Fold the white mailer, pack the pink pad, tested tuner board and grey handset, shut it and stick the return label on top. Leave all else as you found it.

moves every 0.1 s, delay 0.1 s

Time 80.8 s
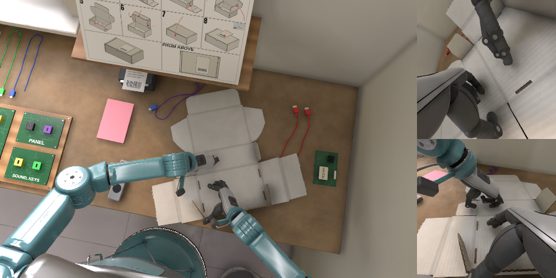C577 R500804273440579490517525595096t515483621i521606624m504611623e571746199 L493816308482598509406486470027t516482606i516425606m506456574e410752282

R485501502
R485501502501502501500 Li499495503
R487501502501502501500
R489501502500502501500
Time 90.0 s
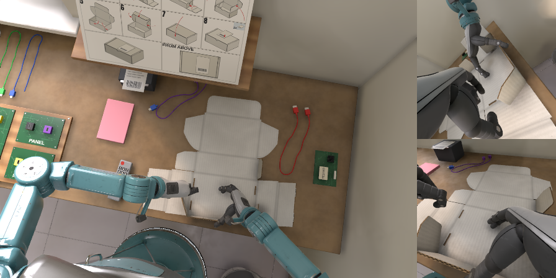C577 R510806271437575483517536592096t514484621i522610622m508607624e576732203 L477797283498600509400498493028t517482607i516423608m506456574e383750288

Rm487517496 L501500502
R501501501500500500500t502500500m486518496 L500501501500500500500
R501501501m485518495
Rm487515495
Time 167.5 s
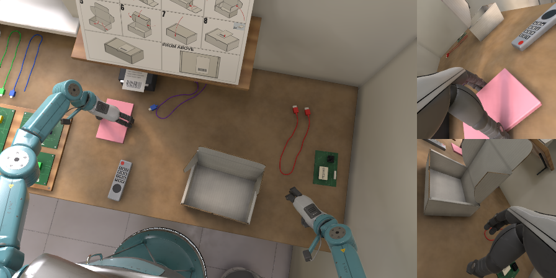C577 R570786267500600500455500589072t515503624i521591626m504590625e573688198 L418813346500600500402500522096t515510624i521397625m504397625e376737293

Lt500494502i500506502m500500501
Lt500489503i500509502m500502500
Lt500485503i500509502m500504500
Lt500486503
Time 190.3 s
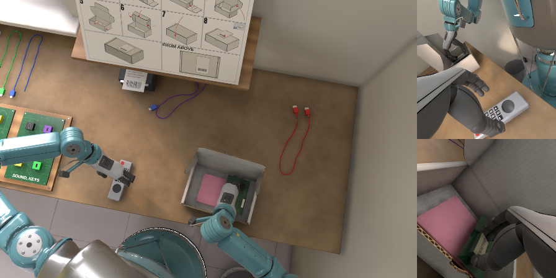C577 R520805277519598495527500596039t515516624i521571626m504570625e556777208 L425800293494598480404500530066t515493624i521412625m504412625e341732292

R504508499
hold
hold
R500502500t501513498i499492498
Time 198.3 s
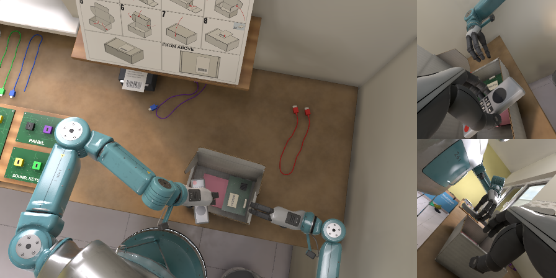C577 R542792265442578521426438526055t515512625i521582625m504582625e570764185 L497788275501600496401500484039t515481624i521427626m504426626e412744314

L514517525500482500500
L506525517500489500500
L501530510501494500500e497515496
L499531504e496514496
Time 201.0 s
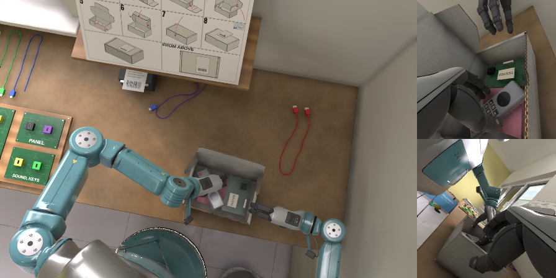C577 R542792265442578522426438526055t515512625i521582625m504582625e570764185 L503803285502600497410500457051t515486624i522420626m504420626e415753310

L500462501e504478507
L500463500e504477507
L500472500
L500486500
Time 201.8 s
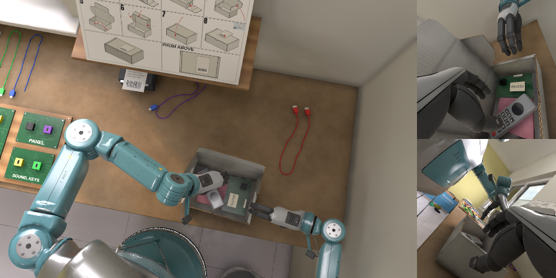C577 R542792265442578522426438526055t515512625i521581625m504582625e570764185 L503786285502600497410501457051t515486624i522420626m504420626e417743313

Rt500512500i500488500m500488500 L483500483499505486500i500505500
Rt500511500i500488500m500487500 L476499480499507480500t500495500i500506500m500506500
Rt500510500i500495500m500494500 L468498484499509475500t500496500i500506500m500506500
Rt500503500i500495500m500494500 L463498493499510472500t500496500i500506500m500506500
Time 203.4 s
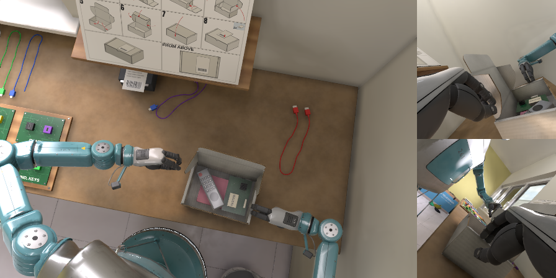C577 R541797265441578522426437525022t515529625i521565625m504567626e568766186 L476781301569570485428567481000t515463625i522450625m504450625e355750300

L511500488500493500500t500495500
Rm501497500 L511499489500493500500t500495498i499503499m500501499
L513499490500493500500t501484494i498511496m500505498
Rm501496499 L515498490500492500500t501490496i499507497m500503499
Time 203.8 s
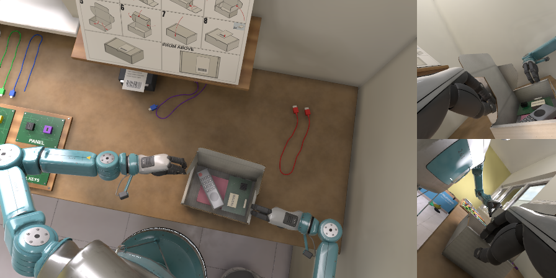C577 R541797265441578522427437525022t515529625i521565625m504566625e568766186 L481781297570570492430567473000t515459624i521449625m504450624e358757298

L518497492500492500500t501497499i500503499m500500501e519516502
Rm500495499 L520497495500493500500i500502499m500499500e522514504
L522496496500494500500t501498499
L523496497500495500500i500502499
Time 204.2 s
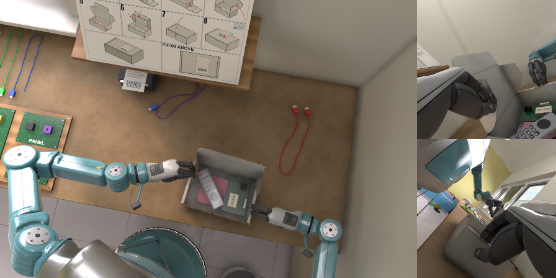C577 R541797265441578522427437525022t515528625i521565625m504566625e568766186 L489780294571571499434567466000t515459624i521450625m504451625e366764299

L523496500500495500500
Rm500495500 L522498503500494500500
Rm500494500 L520500507500494500500
L518501510500494500500
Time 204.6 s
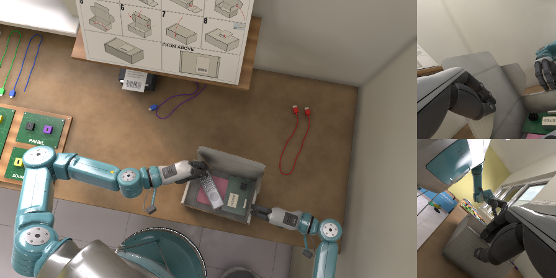C577 R541797265441578522427437525022t515528625i521565625m504566625e568766186 L498779295571571505436566461000t515459624i522450625m504451624e377770300

Rm500494499 L515501513500495500500
L511502512500496500500
L506501508500497500500
hold
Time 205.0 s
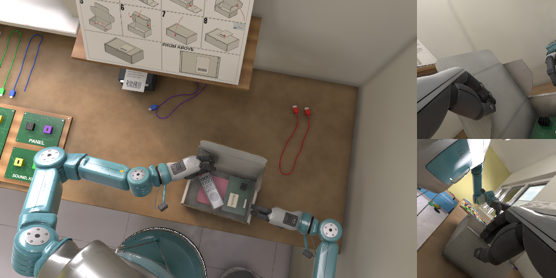C577 R541797265441578522427437525021t515528625i521565625m504565626e568766186 L503779299570571510439566456000t515460624i522450625m504451624e384772300

hold
Rm500494498
L500500499t501496499i499503499
L493500494500503500500
Rt500501500 L485499488500507500500
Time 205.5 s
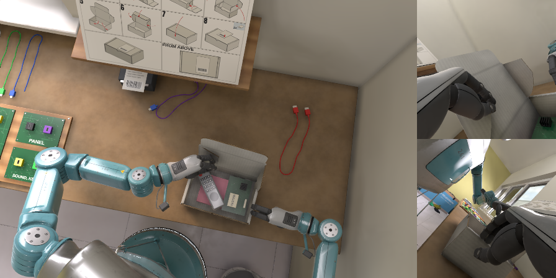C577 R541797265441577522427437525021t515528625i521565625m504565625e568766186 L504779300570570510440566456000t515459624i521450625m504451624e384773299

L476500488500509500500t500497499i500503499
R500505500 L471502491500509500500
L468504497500510501500
L468505502500510500500i500502499
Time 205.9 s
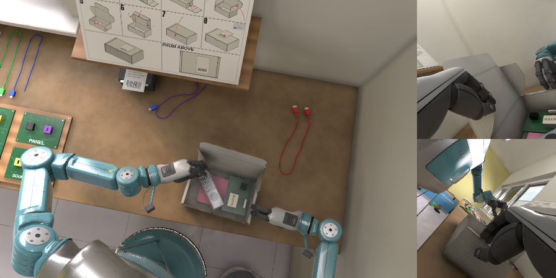C577 R541797265441577522427437525020t515529625i521565625m504565625e568766186 L494779295571570503435567463000t515459624i521449625m504451624e373769299

Rm501494499 L473505507500509500500
L479503508499507500500
L486497507499504500500
L490489504
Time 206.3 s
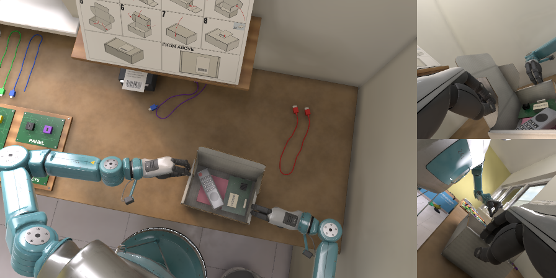C577 R541797265441577522427437525020t515529625i521565625m504565625e568766186 L483781296571570494431567472000t515459624i522449625m504451624e360760298

L493475504
L494462505t501497499i499503499e494465512
L500450505
L508444503499498500500
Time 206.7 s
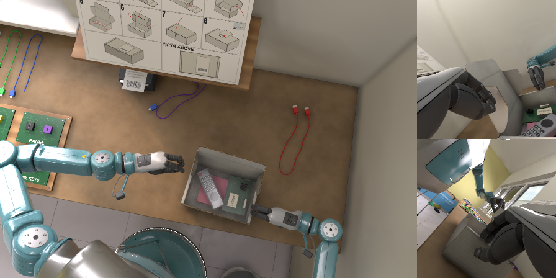C577 R541797265441577522427437525020t515529625i521565625m505565625e568766186 L479771298571570493431567472000t515459624i521449625m504451624e356750301

Rm500494499 L517443500497496499500
L524446497496493499500
L529455497492488497500
L531466497488482496500e552505519
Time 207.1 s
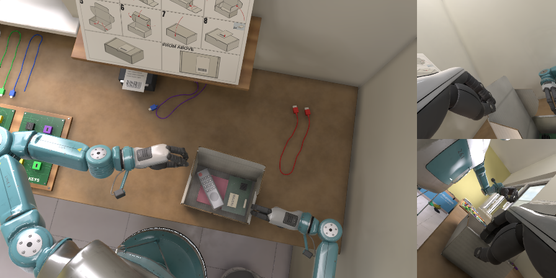C577 R541797265441578522427437525020t515529625i521565625m504565625e568766186 L485747298572570494433566466000t515459624i521449625m504451624e364738309

Rm500493498 L532479499485476494500e564514516
L533487500483472493500e575518510
L532495503480469493500e580520502
Rm500494498 L530499506480468493500e579517493
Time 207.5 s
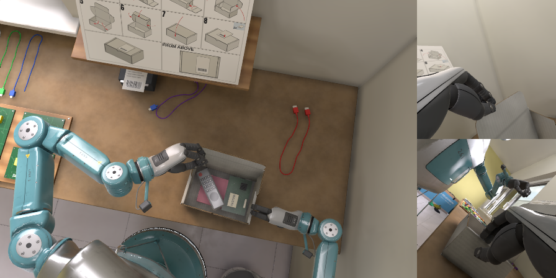C577 R541797265441577522427437525020t515529625i521565625m504564625e568766186 L499737298577564504454560434000t515459624i521449625m504450624e389742315

L526503509481469493500t501498499i500502499e571514487
L522505510482471493500e560511483
L516506509486478495500
L511505506491485497500
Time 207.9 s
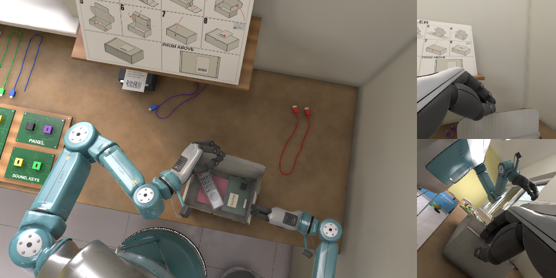C577 R541797265441578522427437525020t515529625i521565625m504565625e568766186 L509736301578559520494539408000t515459624i521449625m504450624e419748311

L506503504496492499500
Rm500493499
hold
hold
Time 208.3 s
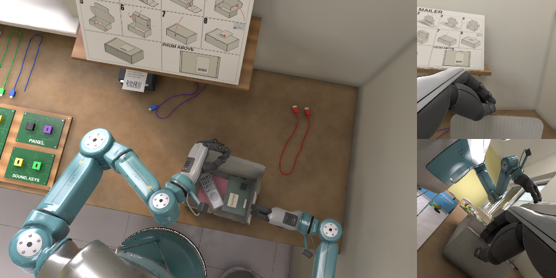C577 R541797265441578522427437525020t515529625i521565625m504565625e568766186 L512738303576559526508531405000t515459623i521449625m504451624e427749308

hold
hold
L501501501
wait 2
L501500501t501497499i500503499
Rm500494498
Lt501497500
Lt501501501i500498501m500496501
Lt500508501i500490501m500490501
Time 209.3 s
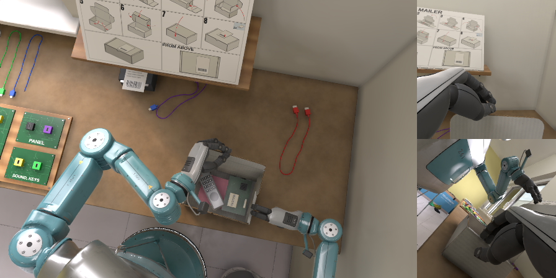C577 R541797265441577522427437525020t515529625i521565625m504565625e568766186 L513738303576559526508531405000t515459624i522449625m504450624e426749308

Lt500513500i500484501m500486500
Lt500512500i500486500m500487500
Li499492499
Rm501494498
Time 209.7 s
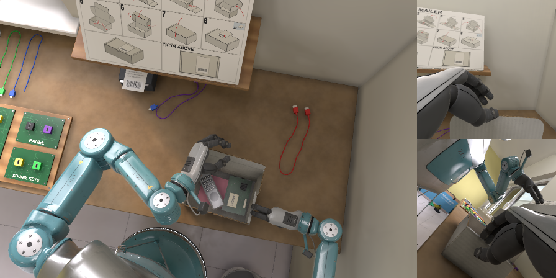C577 R541797265441577522427437525020t515529625i521565625m504565625e568766186 L513738303576559526508531405022t515471624i522434626m504435625e426749308

hold
L501502501
L501509501
L502517502499500500500
L502522502
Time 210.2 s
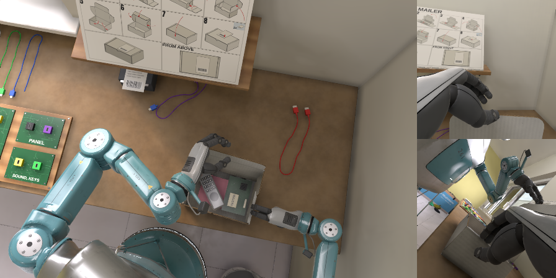C577 R541797265441578522427437525020t515529625i521565625m504565625e568766186 L513739304576559526508531405025t515473624i521433625m504433625e426750308

Rm500493499 L501522500e494510499
L500515499
hold
hold
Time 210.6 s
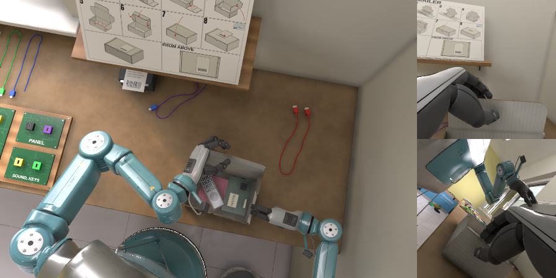C577 R541797265441577522427437525020t515529625i521565625m504565625e568766186 L513747304576559526508531405025t515473624i521433625m504433625e424754307

hold
Lt500494500i500504500m500505500
hold
Li500504500m500505500
Lt500496500i500504500m500505500
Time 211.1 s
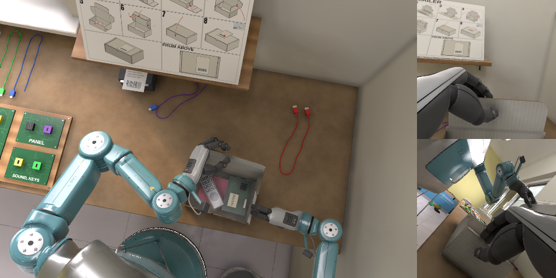C577 R541797265441577522427437525020t515529625i521565625m504565625e568766186 L513747304576559526508531405017t515468624i521436625m504438625e424754307

Lt500496500i500504500m500505500
Lt500496500i500504500m500505500
Lt500495500i500504500m500505500
Rm500493498 Lt500495500i500504500m500505500
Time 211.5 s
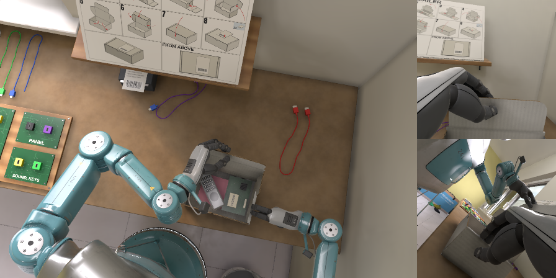C577 R541797265441577522427437525020t515529625i521565625m504565625e568766186 L513747304576559526508531405007t515464625i521441625m504444625e424754307

Lt500495500i500505500m500505500
Lt500500499i500505500m500500499
Lt500501499m500500499
Lt501487496i500505498m500505498
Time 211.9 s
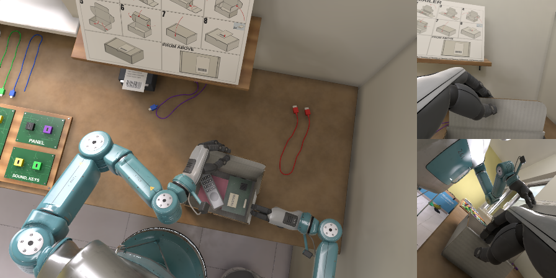C577 R541797265441577522427437525020t515529625i521565625m504564625e568766186 L513747304576559526508531405003t515463625i521445626m504446626e424754307

Lt502477492i500510495m501508497
Lt503470488i499514493m501510496
L499501496506504499500t503473488i499515493m501510495
L496502487516511497500
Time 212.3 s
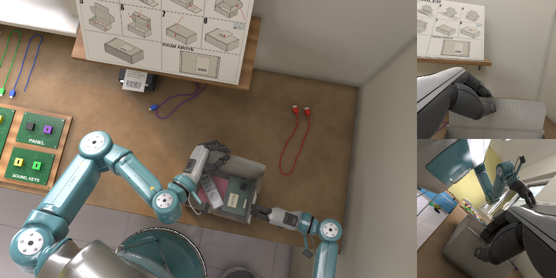C577 R541797265441577522427437525020t515529625i521565625m504565625e568766186 L513747303577559525507531405000t515459624i521446625m504446626e424754307

L493505480524517496500t503475489m500511494
Rm500494498 L493509479528519497500e468497510
L494513481530517500500e471494509
L496517485531515503500t500476489i496518492m501508496e476494507
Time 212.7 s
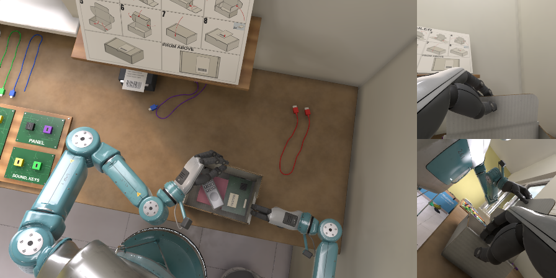C577 R541797265441578522427437525020t515529625i521565625m504564625e568766186 L510749296585546525489563423000t518458624i524444626m503449625e413754310

L497521488532512506500e481494506
L498526491532510508500t496481491i498522490e487493505
L500529493533507510500t494485493i502522491m501509495e493494503
L502533497533503511500t495485492i503520492m501509495e499496502
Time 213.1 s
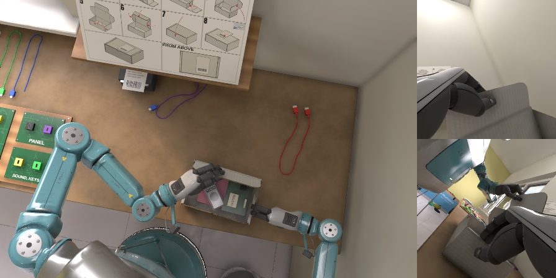C577 R541797265441578523427437525020t515529625i521565625m504564625e568766186 L508754289587539531474589463000t523449620i517441626m504447625e405751313

L504535501532500512500e504498500
Rm501494499 L505534504530497512500e509500499
L506528504526495510500t495483492i502521492e512501498
L507524505522494508500t496480490i502519492e512503497
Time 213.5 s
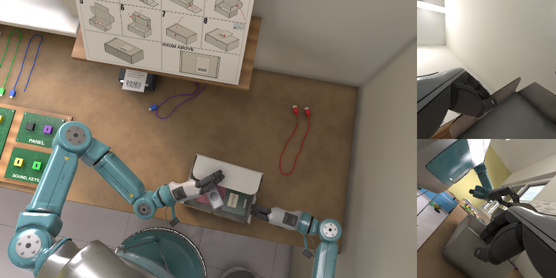C577 R541797265441578522427437525020t515529625i521565625m504564625e568766186 L508763290581531549461592506000t523454622i518440626m503442627e406749314

Rm501495499 L506521505515495507500t496480490i501521491e510503497
hold
L505514502
Rm500495499 L505513502
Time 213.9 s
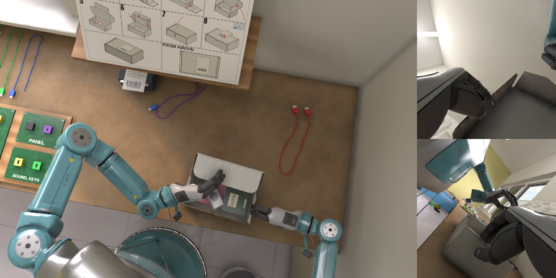C577 R541797265441578523427437525020t515529625i521565625m505564625e568766186 L508766291578521559459588523000t521454622i519439626m503441627e409749313

hold
L503505498485504505500t498490496i501512497m501508497
L499493490465510505500t501500500i501500500m500501500e485490506
L497480486451510506500t500501500i500499500m500499500e485484507
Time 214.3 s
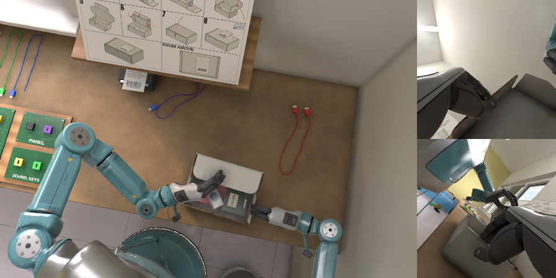C577 R541797265441578523427437525020t515529625i521565625m504564625e568766186 L508765290580528552459590514001t521455623i518438627m503440628e408749313

Rm500495499 L498470486448503507500t500501500i500499500m500499500e495481506
L500464491454496510500t499501500i499498500m500498500e509475504
L501461497462491513500t500502500i499497500m500498500e518464505
L504463506470489518500t497511501i501494499m501493499
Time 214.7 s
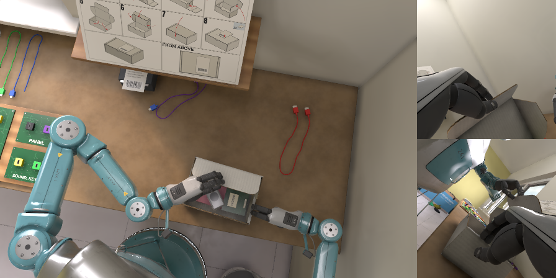C577 R541797265441578522427437525020t515529625i521565625m504565626e568766186 L507753284577561519451575455005t521457623i518436627m503438628e406742316

L508469516478490524500t496518501i502490499m501490498
L509477520485493524500t496522501i502487499m501487498
L505488512492496515500t497522501i502485500m501485499
L501497504t498517500m500488499
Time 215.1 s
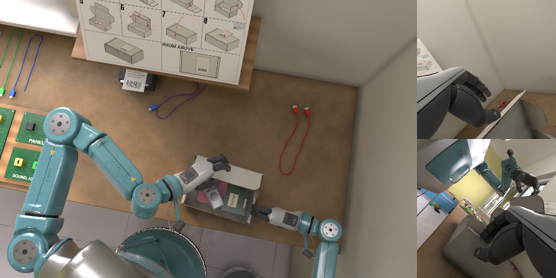C577 R541797265441578522427437525020t515529625i521565625m504565625e568766186 L509741289553585507441542431037t517477624i520424626m504425626e413723316

Li501495500m500493500
Lt499504500
Rm500495498
hold
L500502500
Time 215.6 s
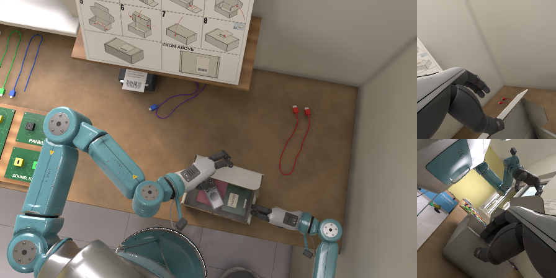C577 R541797265441578522427437525020t515529625i521565625m504565625e568766186 L509741289551586506441540430059t515490625i521416626m504416626e413721316

Rm500494499
hold
hold
L518508510490499509500
L535514519479499518500
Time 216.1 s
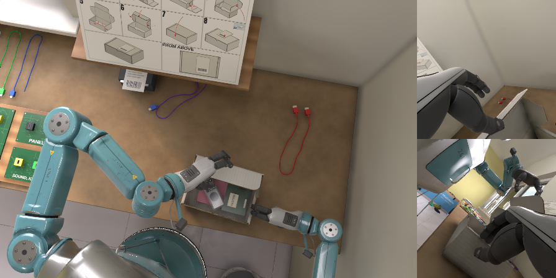C577 R541797265441578522427437525020t515529625i521565625m504565625e568766186 L509742289551586506441540430059t515490625i521416626m504416626e413721316

R500505500499500499500 L542516521475499522500e536493488
L539515519475499521500e539494485
L524515509479499514500
L508518499485499507500
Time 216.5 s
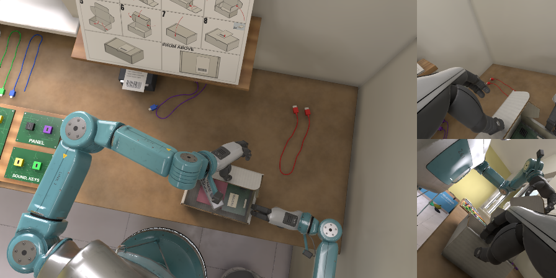C577 R541797265441578522426437525020t515529625i521565625m504565625e568766186 L523748296525594477437498423059t515490625i521416626m504416626e427719312

R500505500 L498523490496500501500
L495528484504500498500
L496531487495500502500
L498533494480500507500t499500500
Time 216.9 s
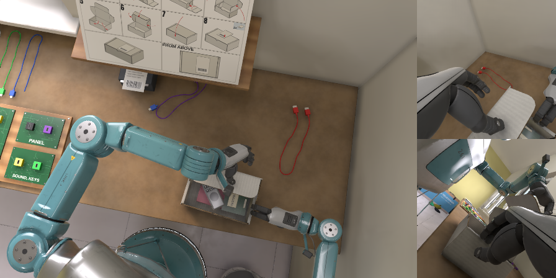C577 R541797265441578522426437525020t515529625i521565625m504565625e568766186 L523757292521592468437488423059t516490625i521416626m504416626e429724311

L498530492481500506500
Rm501494499 L496526484494500502500e497513500
L494523478508500499500
L494522477518501498500
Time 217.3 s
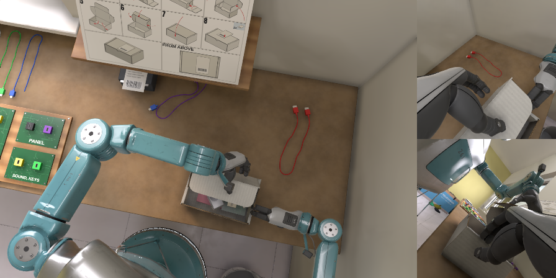C577 R541797265441578522426437525020t515529625i521565625m504565625e568766186 L522768287515585450439469427062t516493625i521416626m504416626e429732311

L494522477526501499500t497495500
Rm500494498 L495522478532501501500t496494500
L496523480536500502500t496493499e535500479
L497524481538500502500e539518471
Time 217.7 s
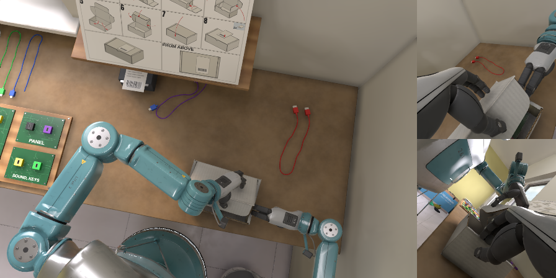C577 R541797265441578523426437525020t515529625i521565625m505565626e568766186 L519777278515597481438494422063t517494625i521416626m504416626e435731308

L497520483534499501500t498496500m500501500e534529469
L498516486528498500500t500495500i500504499m500502499e526529471
L499513491518498500500i500505500m500503500e516522479
L499511494509499502500t501494500i500506500m500503500e509515487
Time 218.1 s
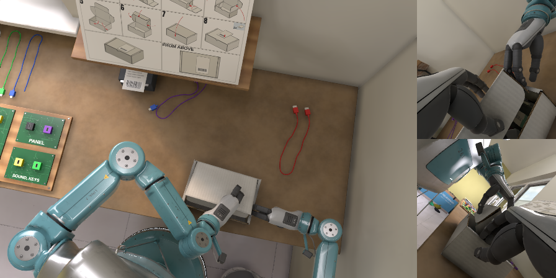C577 R541797265441578522426437525020t515529625i521565625m504565625e568766186 L518785272513595527439529427060t515491624i521416625m504417625e448740296

L499509496499499503500t501495500i500505500e502506496
L500508497492500504500t500497500i500504500e498502502
L498508494491500503500e497503501
L497510489493500503500t498498500i500503500m501500500
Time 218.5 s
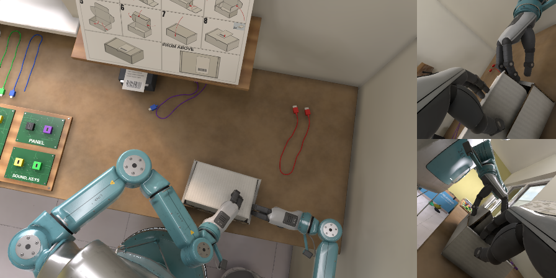C577 R541797265441578523426437525020t515529625i521565625m504565625e568766186 L517788270510595530439529426059t517491624i521416625m504419625e450743293

L497510490489501504500
Rm499493498 L499511494483501506500t499501500i500502500m501500500
L500509501480500506500t500501500
L501507503481500506500i501500500m500498500
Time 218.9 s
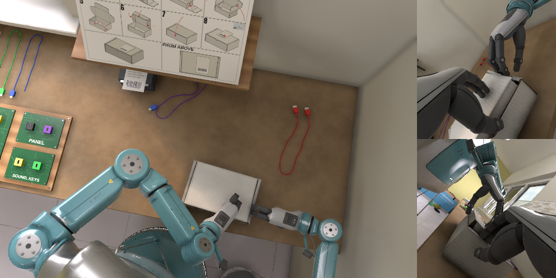C577 R541797265441578522426437525020t515529625i521565625m504565625e568766186 L516792266504599514438514423058t515489624i521416625m504417625e448747294

L501506503486501504500
L501505502491500503500
L501504501495500502500m500499500
Rm501494499
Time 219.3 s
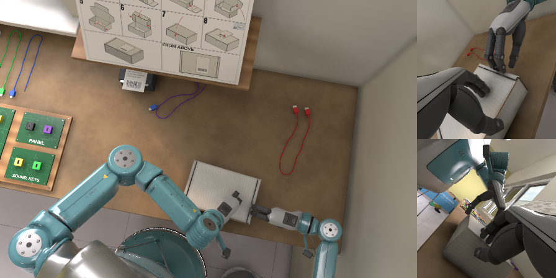C577 R541797265441578522426437525020t515529625i521565625m503564625e568766186 L516794266499600493437494422059t515490624i522416625m504416625e444750296

Li499500500
Lm500499501
Rt500498500i500501500m501496499 Lt500497500i500502500m500501501
R502502499t500493500i500507500m501502499 L500501500t500492500i500508500m500507501
R504498499t500490500i500510500m501507499 L499496500t500488500i500512500m500511501
